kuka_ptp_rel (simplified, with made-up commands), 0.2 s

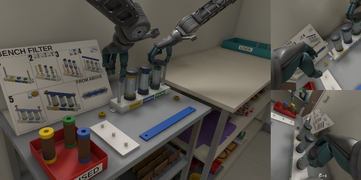R joints 10 57 -78 106 -16 -13 46, 259 -149 177, 11 9 -99, 52 84 13, 49, tips 16 14 124, 24 77 125, 6 79 126, -10 43 56. L joints -16 60 -67 123 -38 -53 90, 175 193 218, 0 -1 -100, -98 18 0, 54, tips 15 -12 124, 24 -81 125, 6 -81 125, -10 -40 66. Torso joints 713. Base. Camera -324 630 487, 61 -66 -44, -70 -71 9

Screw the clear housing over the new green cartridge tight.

R: PTP_REL {A1 -0.91, A2 -0.01, A3 0.65, A4 -0.15, A5 -0.66, A6 0.25, A7 0.16}
R: GRIP(33.9)
R: SET_thumb({thumb_x -0.4, thumb_y -2.1, thumb_z 0.0})
L: GRIP(54.2)
